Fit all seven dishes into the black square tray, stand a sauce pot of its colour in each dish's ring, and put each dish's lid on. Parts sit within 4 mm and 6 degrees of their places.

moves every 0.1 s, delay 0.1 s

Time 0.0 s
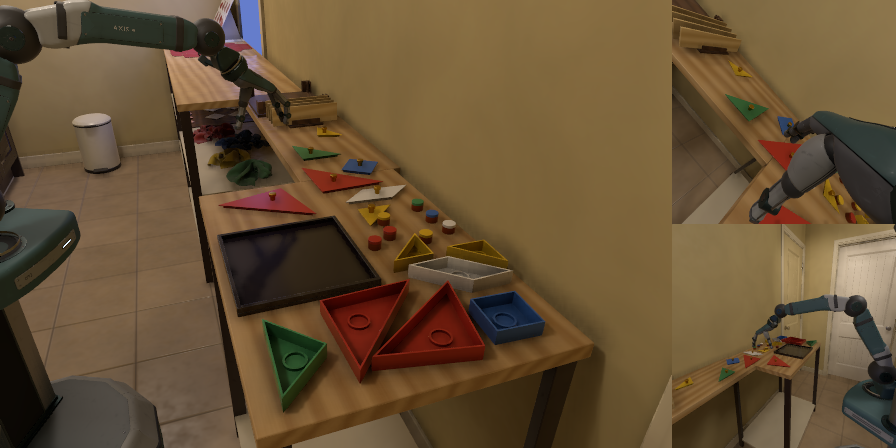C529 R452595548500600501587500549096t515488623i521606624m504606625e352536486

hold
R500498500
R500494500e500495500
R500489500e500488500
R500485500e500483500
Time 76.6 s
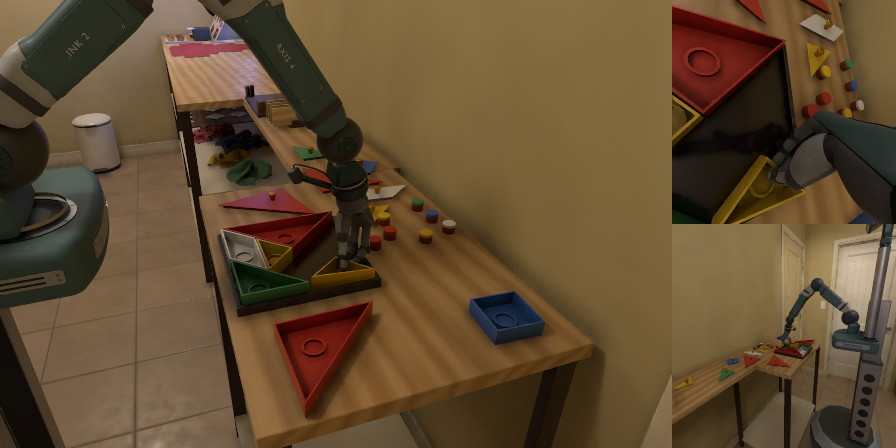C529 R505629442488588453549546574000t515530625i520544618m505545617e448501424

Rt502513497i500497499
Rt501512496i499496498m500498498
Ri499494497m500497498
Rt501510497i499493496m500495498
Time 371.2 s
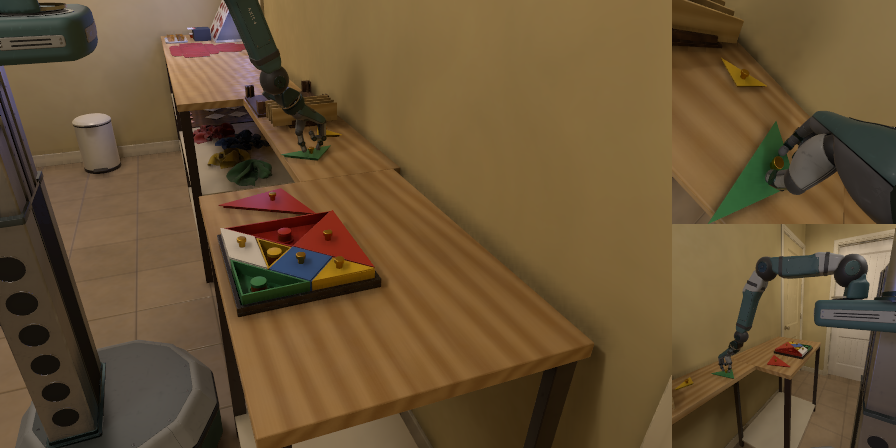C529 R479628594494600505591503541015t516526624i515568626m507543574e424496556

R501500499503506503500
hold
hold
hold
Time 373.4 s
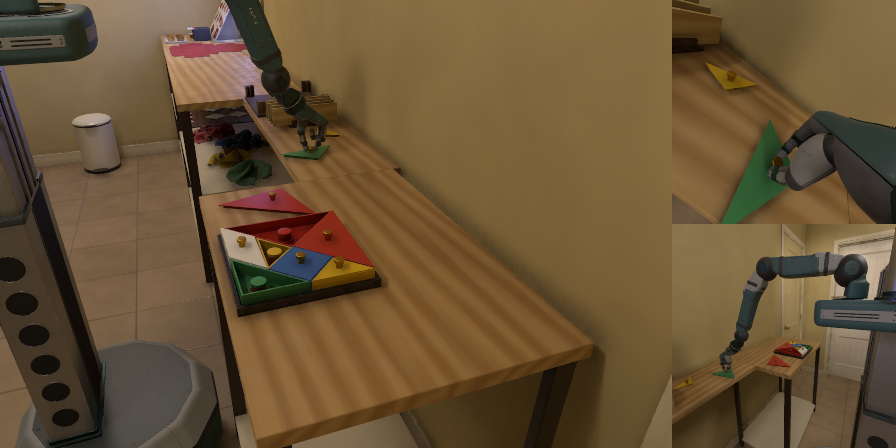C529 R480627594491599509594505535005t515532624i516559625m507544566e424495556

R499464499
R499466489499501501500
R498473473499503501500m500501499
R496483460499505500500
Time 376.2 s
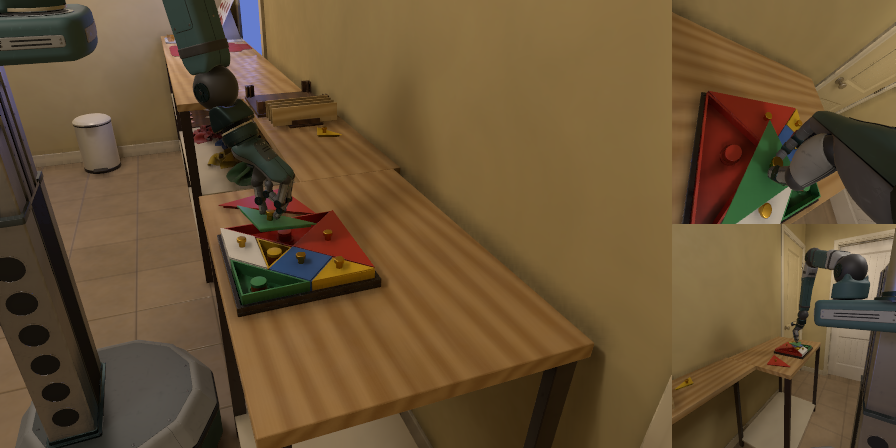C529 R468609450487599502589513456005t515532624i516559625m507545563e418471473

R494500448499507501500
R495499455499505501500
R496499465499504501500
R497500478
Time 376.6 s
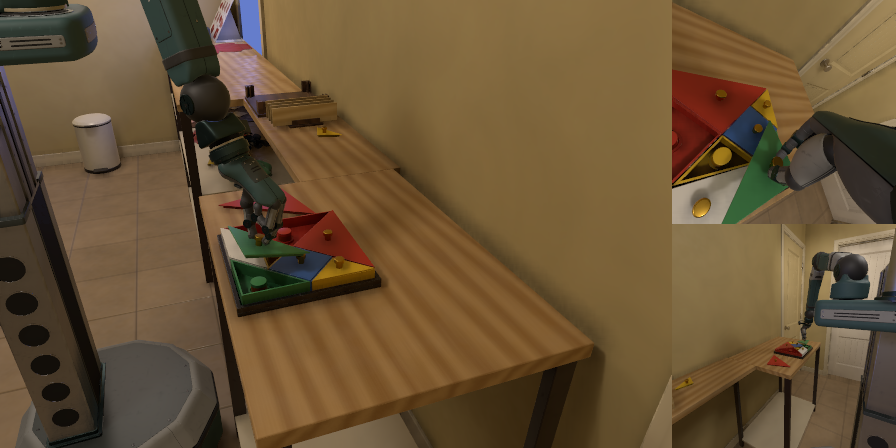C529 R466609429485599502584514448005t515532624i516559625m507545563e414475464

R498500490
hold
hold
hold
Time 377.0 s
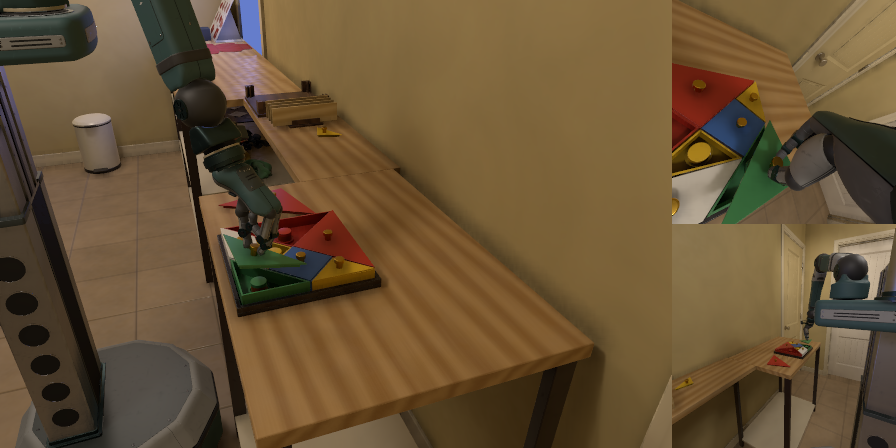C529 R466609425485599502584514447005t515532624i516559625m507545563e414476463

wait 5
R501501500500501500500
R501502500501502500500
R500503499501502500500
R500504499501502499500
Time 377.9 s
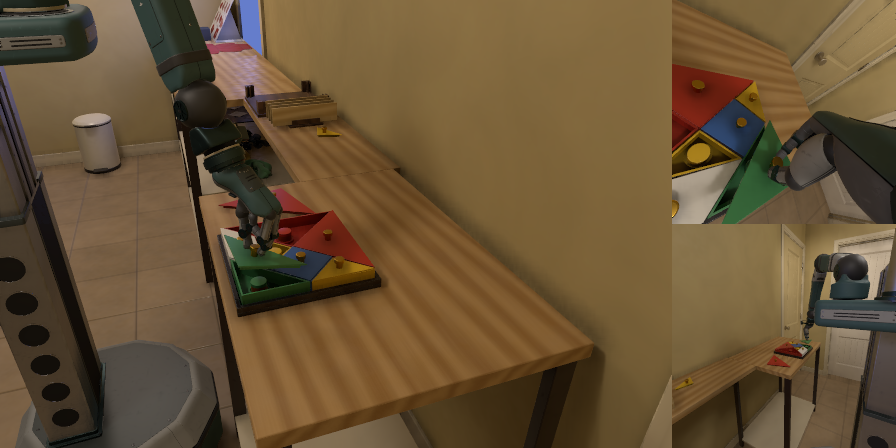C529 R466609425485599503583514446005t515532624i516559625m507545563e414476463

R500507499501502499500
R500510499501502499500
R500510500
R500509500500500500500
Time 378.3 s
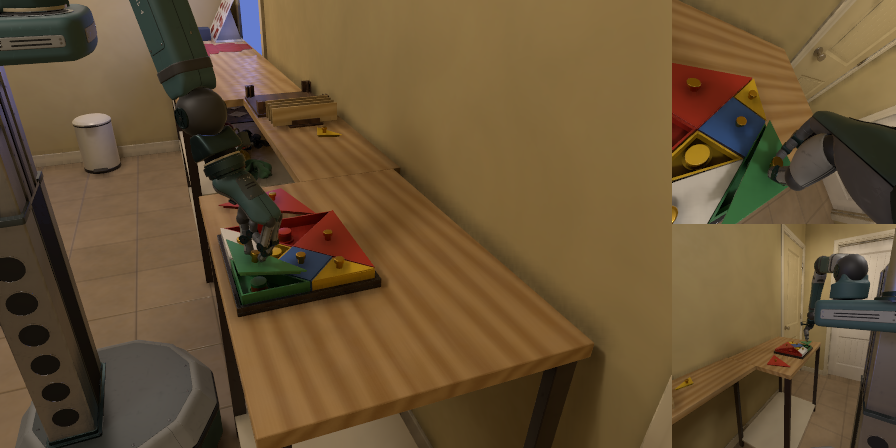C529 R466613425486599505581514443005t515532624i516559625m507545563e414480462

R501506500
R500505500
R500504500
R500503500
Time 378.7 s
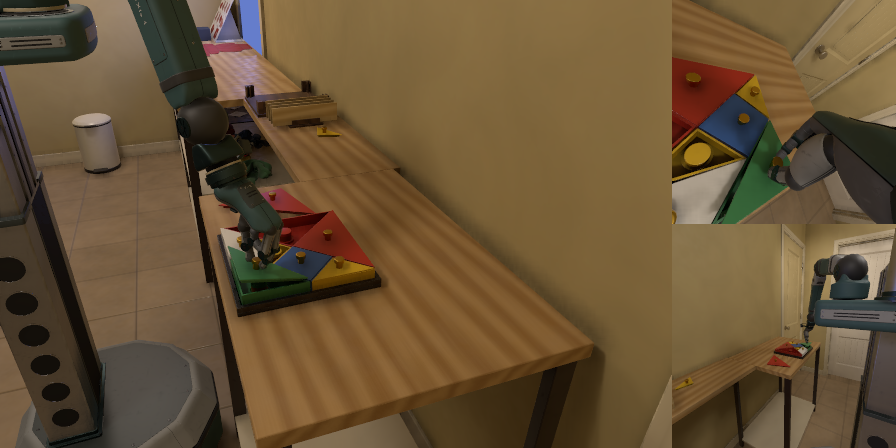C529 R466616425486599505581514443005t515532624i516559625m507545563e415483462

R502501500
R503500500
R503500500
R503501500
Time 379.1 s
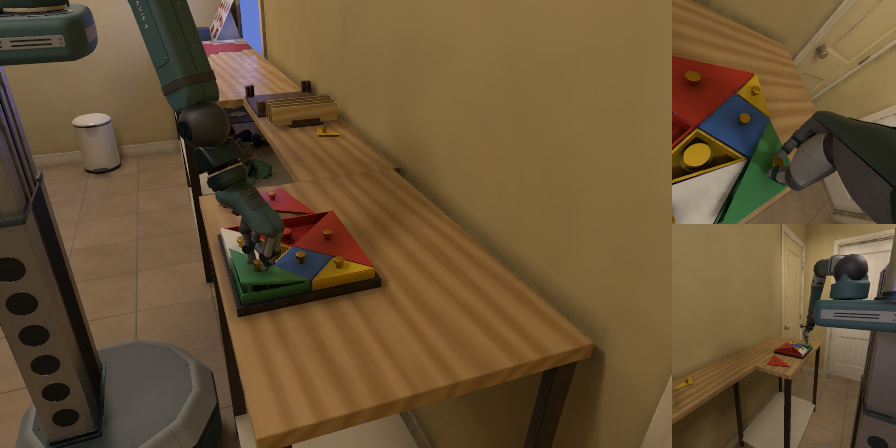C529 R467617424486599505581514443005t515532624i516559625m507545563e415483462

R501503500499500499500
R499504501498500498500
R497505501497500497500
R497505501497500497500
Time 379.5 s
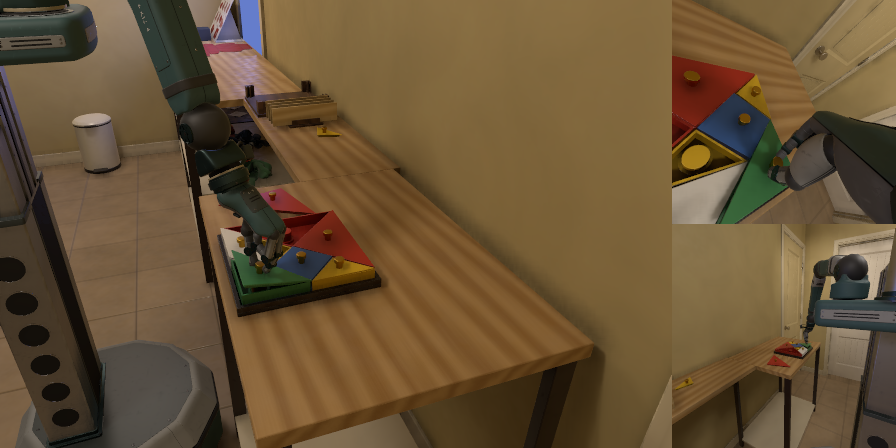C529 R467618424488599504582512443005t515532624i516559625m507545563e415484462

R498505500497500497500
R498504500498500497500
R497502500
R497500499500501499500
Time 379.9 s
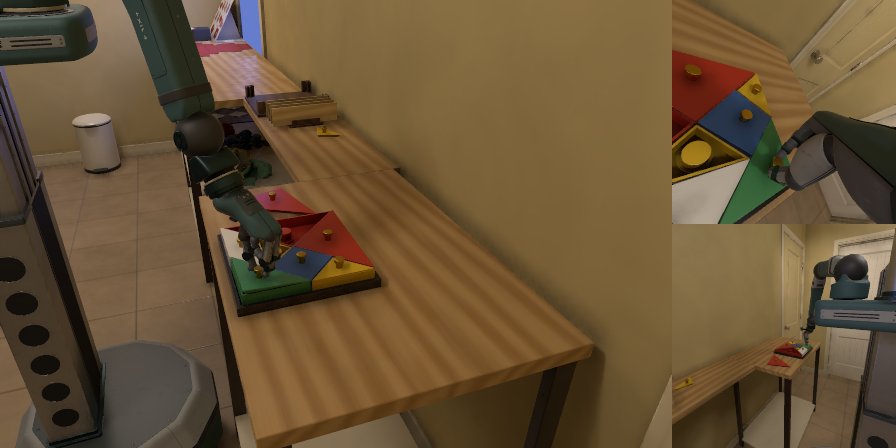C529 R466620425493600499582506443005t515532624i516559625m507545563e415486461

R498500498
R500500498500500500500
R500501499
hold
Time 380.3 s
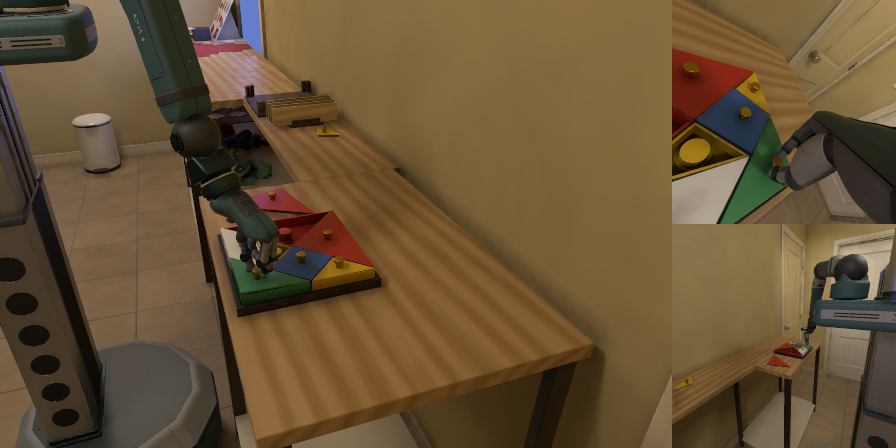C529 R466620424493600499581505442005t515532624i516559625m507545563e415486461

R500501500
R500501500
hold
hold
